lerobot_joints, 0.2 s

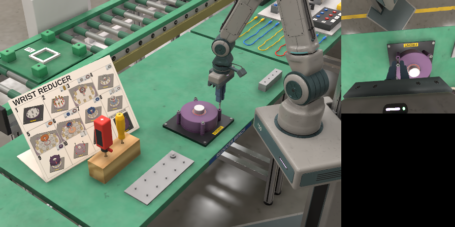R joints 67 17 20 141 -13 24 14, 264 -235 118, 0 1 -100, 78 63 1, 10. Torso joints 601. Base. Camera 810 1182 1152, -20 -78 -59, -97 25 0
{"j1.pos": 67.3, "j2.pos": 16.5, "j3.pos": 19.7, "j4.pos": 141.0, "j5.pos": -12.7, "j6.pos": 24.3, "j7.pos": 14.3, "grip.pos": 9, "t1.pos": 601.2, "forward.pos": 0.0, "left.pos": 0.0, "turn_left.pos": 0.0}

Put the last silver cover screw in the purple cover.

{"j1.pos": 66.5, "j2.pos": 17.5, "j3.pos": 18.9, "j4.pos": 141.1, "j5.pos": -13.6, "j6.pos": 23.1, "j7.pos": 15.2, "grip.pos": 0, "t1.pos": 601.2, "forward.pos": 0.0, "left.pos": 0.0, "turn_left.pos": 0.0}
